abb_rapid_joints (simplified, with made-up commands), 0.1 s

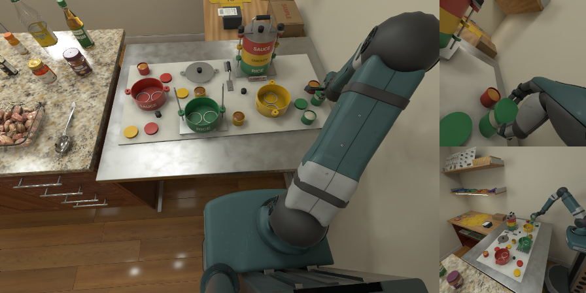R joints 33 39 111 -23 0, 591 -324 101, 24 -16 -96, 81 -52 29, 54, tips 15 12 124, 24 80 125, 6 81 125. Torso joints 712. Base. Head -4 62. Camera 4 168 764, 46 -3 -88, -7 -100 0
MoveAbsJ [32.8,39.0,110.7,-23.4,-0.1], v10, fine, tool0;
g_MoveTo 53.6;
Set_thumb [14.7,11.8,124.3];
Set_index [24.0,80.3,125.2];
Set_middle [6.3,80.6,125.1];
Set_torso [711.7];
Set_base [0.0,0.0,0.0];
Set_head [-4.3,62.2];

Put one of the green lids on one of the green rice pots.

MoveAbsJ [33.2,39.1,110.9,-23.9,-0.1], v30, fine, tool0;
g_MoveTo 38.9;
Set_thumb [15.4,23.9,123.1];
Set_index [23.1,73.3,124.9];
Set_middle [6.2,75.9,124.1];
Set_base [0.2,0.0,0.0];
